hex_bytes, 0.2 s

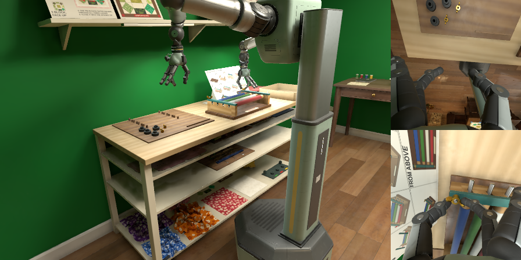R 362 376 1989, -1 100 -1, 82 0 -57, 19, tips 0 -18 145, 23 102 129, 0 18 147, -23 103 129. L -91 204 1305, 0 100 0, 74 0 67, 50, tips 0 35 145, 23 -98 133, 0 -33 147, -23 -99 133. Base. Camera 503, -2 34 94, 100 5 0

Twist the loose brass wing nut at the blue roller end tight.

7F68068007F57F1808CEE8008008008008008008008008008008008008008008008008008009A5800800800800800800800800800800800800800800800
